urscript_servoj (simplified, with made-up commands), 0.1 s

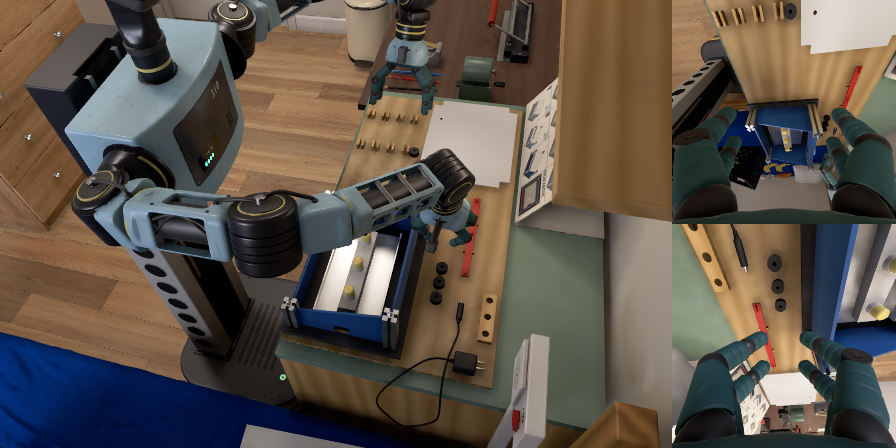R joints 102 11 -115 67 -60 63 53, 557 3 965, 2 26 -97, -99 11 1, 32, tips 18 -24 131, 19 24 131, -19 25 131, -19 -24 131. L joints 74 75 -63 111 -71 92 31, 420 267 1047, -4 -36 -93, 99 -12 0, 99, tips 18 58 131, 19 -58 131, -19 -58 131, -19 58 131. Torso joints 715. Base. Camera 588 -615 1793, -23 56 -79, 96 27 -9
right: servoj([1.7837, 0.1977, -2.0047, 1.1638, -1.0413, 1.0975, 0.9227])
right: rq_move(182)
right: set_thumb([0.018, -0.024, 0.131])
right: set_index([0.019, 0.024, 0.131])
right: set_middle([-0.019, 0.025, 0.131])
right: set_ring([-0.019, -0.024, 0.131])
left: servoj([1.2978, 1.3018, -1.1052, 1.9332, -1.2432, 1.5984, 0.5348])
left: rq_move(28)
left: set_thumb([0.018, 0.058, 0.131])
left: set_index([0.019, -0.058, 0.131])
left: set_middle([-0.019, -0.058, 0.131])
left: set_ring([-0.019, 0.058, 0.131])
set_torso([0.715])
set_base([0.000, 0.000, 0.0000])

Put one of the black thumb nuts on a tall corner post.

right: servoj([1.6577, 0.0772, -2.0291, 1.0083, -1.0723, 1.0246, 0.9159])
right: set_ring([-0.019, -0.025, 0.131])
left: servoj([1.3427, 1.2894, -1.0828, 1.7494, -1.2391, 1.7206, 0.3877])
set_base([0.000, 0.000, 0.0001])
